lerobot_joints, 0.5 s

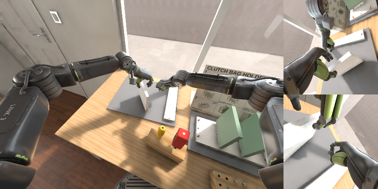R joints 87 36 -106 84 63 -41 44, 603 -143 91, 0 0 -100, 94 34 0, 0, tips 33 78 94, 29 110 121, 5 41 64, -10 38 59, -22 38 55. L joints 89 21 -94 77 92 -47 -22, 580 -12 176, 20 6 -98, -28 96 0, 42, tips 15 -19 124, 23 -75 125, 6 -75 125, -10 -40 66, -22 -39 60. Torso joints 443. Base. Head 0 47. Camera 104 -1 611, 68 0 -74, 0 -100 0
{"right_j1.pos": 86.9, "right_j2.pos": 35.6, "right_j3.pos": -106.4, "right_j4.pos": 83.7, "right_j5.pos": 63.5, "right_j6.pos": -41.0, "right_j7.pos": 43.9, "right_grip.pos": 0, "right_thumb_x.pos": 32.9, "right_thumb_y.pos": 77.9, "right_thumb_z.pos": 94.3, "right_index_x.pos": 28.9, "right_index_y.pos": 110.1, "right_index_z.pos": 121.4, "right_middle_x.pos": 5.1, "right_middle_y.pos": 40.5, "right_middle_z.pos": 64.1, "right_ring_x.pos": -9.6, "right_ring_y.pos": 37.8, "right_ring_z.pos": 58.7, "right_little_x.pos": -21.8, "right_little_y.pos": 37.7, "right_little_z.pos": 54.7, "left_j1.pos": 89.1, "left_j2.pos": 20.7, "left_j3.pos": -94.0, "left_j4.pos": 77.1, "left_j5.pos": 91.8, "left_j6.pos": -47.1, "left_j7.pos": -22.5, "left_grip.pos": 43, "left_thumb_x.pos": 15.1, "left_thumb_y.pos": -18.7, "left_thumb_z.pos": 124.5, "left_index_x.pos": 23.3, "left_index_y.pos": -75.4, "left_index_z.pos": 125.1, "left_middle_x.pos": 6.3, "left_middle_y.pos": -75.2, "left_middle_z.pos": 125.2, "left_ring_x.pos": -9.9, "left_ring_y.pos": -40.4, "left_ring_z.pos": 66.2, "left_little_x.pos": -21.5, "left_little_y.pos": -39.0, "left_little_z.pos": 59.7, "t1.pos": 442.7, "forward.pos": 0.0, "left.pos": 0.0, "turn_left.pos": 0.0, "pan.pos": 0.1, "tilt.pos": 47.2}

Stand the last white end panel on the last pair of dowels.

{"right_j1.pos": 86.9, "right_j2.pos": 35.6, "right_j3.pos": -106.4, "right_j4.pos": 83.7, "right_j5.pos": 63.4, "right_j6.pos": -41.0, "right_j7.pos": 43.9, "right_grip.pos": 0, "right_thumb_x.pos": 32.9, "right_thumb_y.pos": 77.9, "right_thumb_z.pos": 94.3, "right_index_x.pos": 29.1, "right_index_y.pos": 110.4, "right_index_z.pos": 120.8, "right_middle_x.pos": 5.1, "right_middle_y.pos": 39.9, "right_middle_z.pos": 64.8, "right_ring_x.pos": -9.6, "right_ring_y.pos": 37.8, "right_ring_z.pos": 58.5, "right_little_x.pos": -21.8, "right_little_y.pos": 38.0, "right_little_z.pos": 54.9, "left_j1.pos": 85.3, "left_j2.pos": 20.4, "left_j3.pos": -94.9, "left_j4.pos": 76.1, "left_j5.pos": 89.1, "left_j6.pos": -44.1, "left_j7.pos": -22.9, "left_grip.pos": 43, "left_thumb_x.pos": 15.2, "left_thumb_y.pos": -18.7, "left_thumb_z.pos": 124.7, "left_index_x.pos": 23.3, "left_index_y.pos": -75.6, "left_index_z.pos": 125.1, "left_middle_x.pos": 6.3, "left_middle_y.pos": -75.1, "left_middle_z.pos": 125.4, "left_ring_x.pos": -9.9, "left_ring_y.pos": -40.4, "left_ring_z.pos": 65.9, "left_little_x.pos": -21.3, "left_little_y.pos": -39.0, "left_little_z.pos": 59.9, "t1.pos": 442.7, "forward.pos": 0.0, "left.pos": 0.1, "turn_left.pos": 0.0, "pan.pos": -0.1, "tilt.pos": 47.1}
